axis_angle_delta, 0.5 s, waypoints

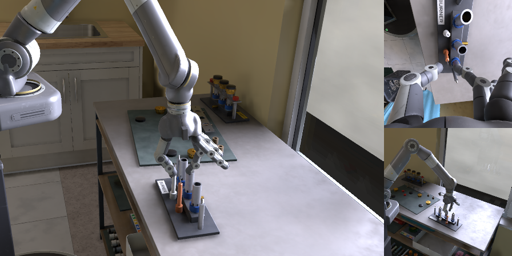R 347 -449 158, 7 -3 -100, 92 -38 8, 24, tips 0 -24 177, 30 123 159, 0 23 179, -30 120 161. Base. Camera -284 -1272 759, 57 71 -42, 80 -60 6

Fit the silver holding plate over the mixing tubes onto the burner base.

position: 0.0 0.0 0.0; gripper: 15.2; thumb: 0.0 -6.5 0.1; index: 0.0 -3.1 2.0; middle: 0.0 6.7 0.0; ring: 0.0 -2.8 1.6
base: 0.0 0.0 0.0
